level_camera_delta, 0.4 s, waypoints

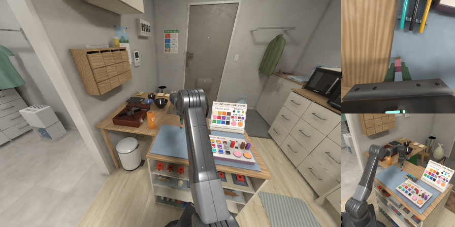R 91 557 764, 0 100 0, 7 0 -100, 17. Base. Camera 639, 0 53 85, 100 0 0

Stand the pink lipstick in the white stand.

R556469462500504500483 B500500500
